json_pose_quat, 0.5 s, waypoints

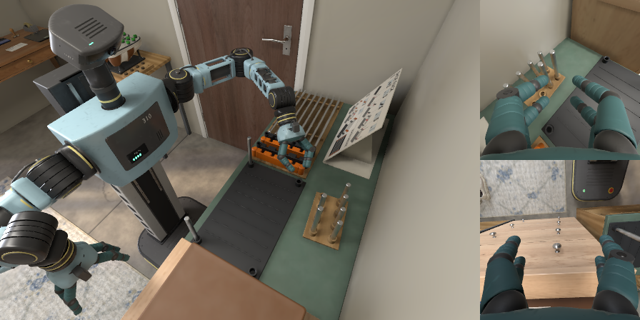R 302 -341 255, 0 0 -100, 0 100 0, 112, tips 19 -66 131, 19 66 131, -19 66 131, -19 -66 131. L 552 218 229, 57 -51 -65, -71 -70 -8, 34, tips 19 26 131, 19 -25 131, -19 -25 131, -19 25 131. Base. Camera 707 -274 835, -41 52 -75, 83 55 -7
{"right": {"position": [0.302, -0.341, 0.255], "rotation": [0.001, 0.000, -1.000, 0.001], "gripper": 0.112, "thumb": [0.019, -0.066, 0.131], "index": [0.019, 0.066, 0.131], "middle": [-0.019, 0.066, 0.131], "ring": [-0.019, -0.066, 0.131]}, "left": {"position": [0.552, 0.218, 0.229], "rotation": [0.130, 0.830, -0.367, 0.400], "gripper": 0.034, "thumb": [0.019, 0.026, 0.131], "index": [0.019, -0.025, 0.131], "middle": [-0.019, -0.025, 0.131], "ring": [-0.019, 0.025, 0.131]}, "base": [0.000, 0.000, 0.000]}

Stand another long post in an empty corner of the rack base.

{"left": {"position": [0.661, 0.189, 0.221], "rotation": [0.099, 0.848, -0.170, 0.492], "thumb": [0.019, 0.025, 0.131], "middle": [-0.019, -0.024, 0.131]}}
